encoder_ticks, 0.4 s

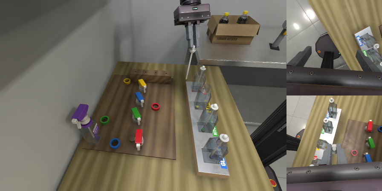R joints 43 144 -69 120 -36 56 -137, 247 -482 331, 34 46 -82, 81 -59 0, 11. L joints 146 -8 -135 98 -28 48 -159, 441 -50 326, 0 0 -100, 0 -100 0, 110. Torso joints 862. Base. Camera 723 -284 562, -52 -49 -70, -67 74 -2
2535,3691,1263,3408,1640,2680,486,11,3710,1955,511,3167,1733,2595,240,110,862,0,0,2048

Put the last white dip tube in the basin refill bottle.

2682,3718,1315,3544,1441,2681,388,7,3710,1954,511,3165,1733,2596,241,110,862,0,0,2048
